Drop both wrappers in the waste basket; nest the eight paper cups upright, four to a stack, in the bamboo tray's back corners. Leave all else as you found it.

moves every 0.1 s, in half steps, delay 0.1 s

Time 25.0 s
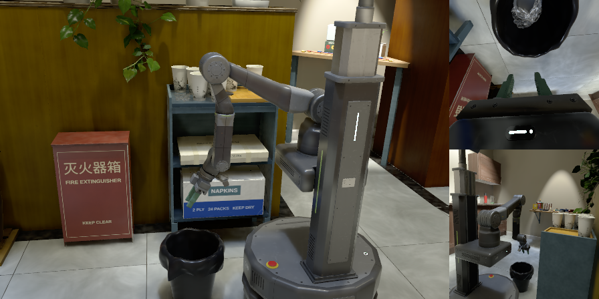C520 R468701637449586491517500401044e495559625

R483398545500512500500
R483398545500510500500
R480396543500510500500
R480396541500510500500
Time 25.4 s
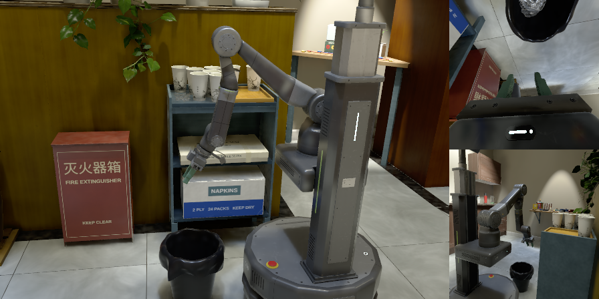C520 R464679647449586495509500400044e505537635

R481396537500508500500
R481396537500508500500
R479394534500506500500
R478392532500506500500
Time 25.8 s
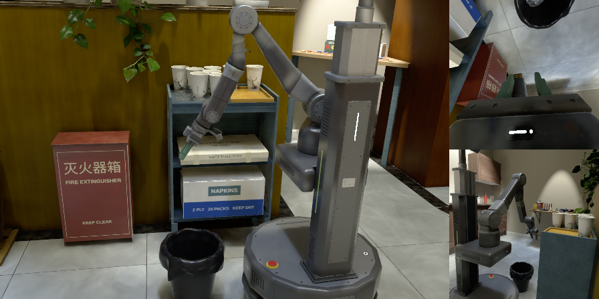C520 R460656655449586498502500400044e520519641

R480392531500506500500
R478392532500508502500
R479394534502516502500
R479396534502524502500
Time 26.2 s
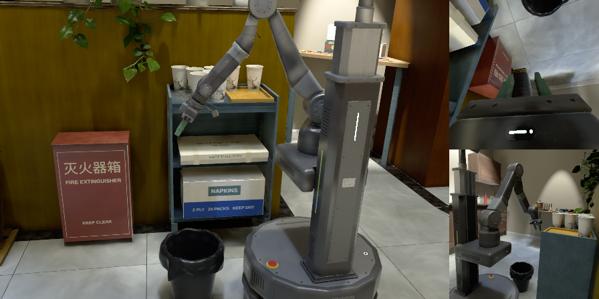C520 R455633662449586501497500400044e536507644

R479408536503530504500
R484424539505536505500
R488444538505538505500
R492458538505538505500
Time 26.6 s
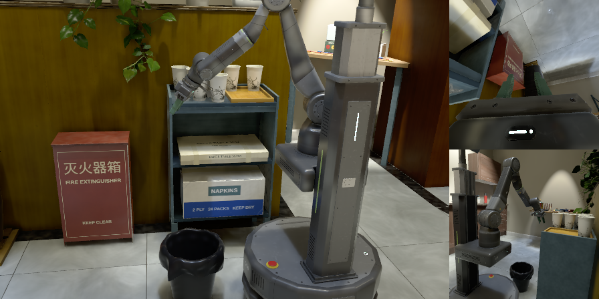C520 R451613669449585514476502403044e546501644

R494466537505538505500
R497470537505538507500
R500472538505540505500
R500476542503540506500
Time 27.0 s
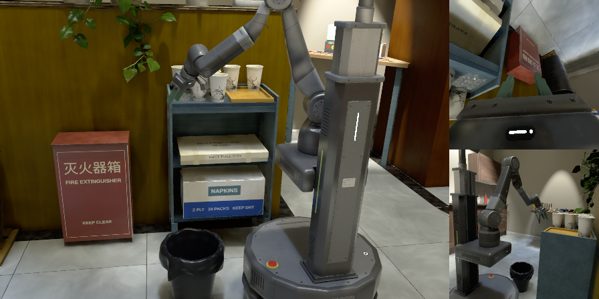C520 R449605678453581534447504416044e547501644

R500480542503538506500
R503484544505538505500
R505486544505538503500
R507488545505538503500
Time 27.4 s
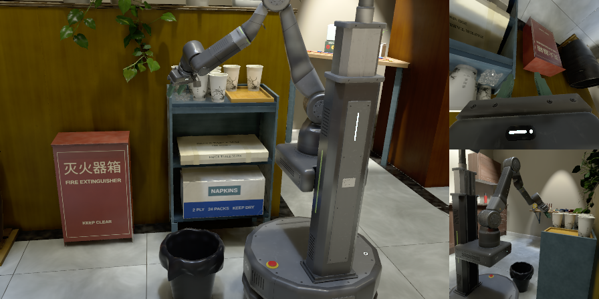C520 R449601686460579547427504432044e545502645

R509488545505538505500
R509492545505538505500
R511494545505538503500
R513496545505538503500
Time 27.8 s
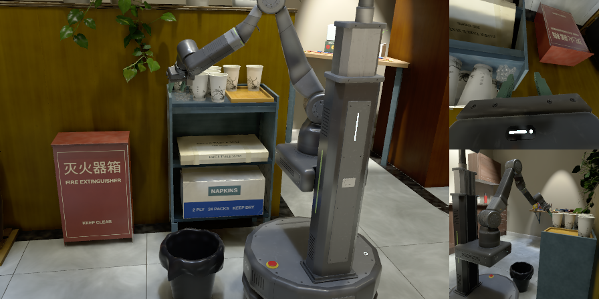C520 R451599696473576559411503455044e541504646

R513496545505538503500
R515498544507538503500
R514498542507538503500
R516498540505536503500
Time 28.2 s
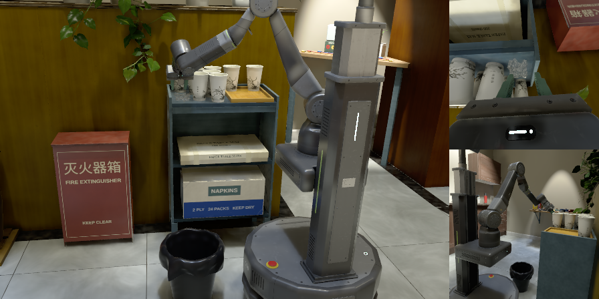C520 R453598706489574567402502483044e535508649

R513500534505530503500
R510500525505522503500
R506500513502512502500
hold
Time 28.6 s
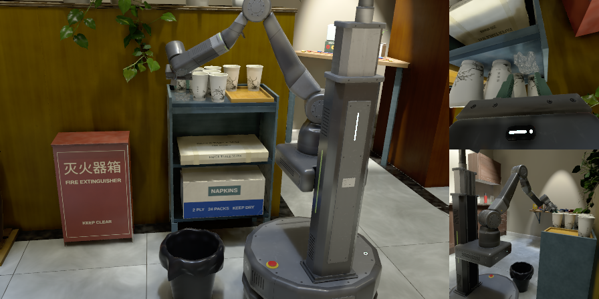C520 R455599713503571570400500505044e530512651

hold
R502498500
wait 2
R504498499
R504496499
hold
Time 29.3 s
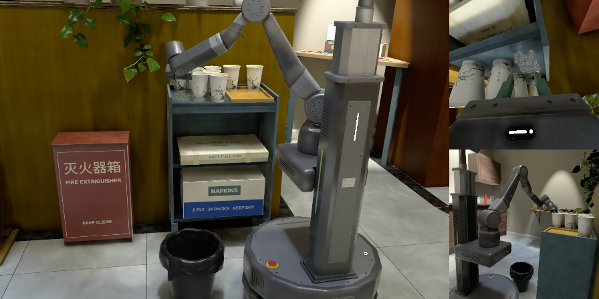C520 R456598714504571570400499507044e530512652

hold
hold
R502516512
R500532524
R499546533500500498500
